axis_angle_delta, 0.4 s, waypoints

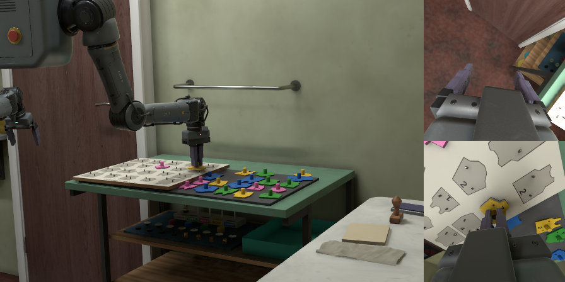R 497 -378 60, 0 0 -100, 80 -61 0, 12. L 438 331 131, 41 9 -91, 21 -98 0, 94. Base. Camera -1615 -1204 503, 93 34 -16, 34 -94 -3

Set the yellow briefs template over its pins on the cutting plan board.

right position: 0.0 -0.1 -0.9; gripper: 0.0
base: 0.0 0.0 0.0
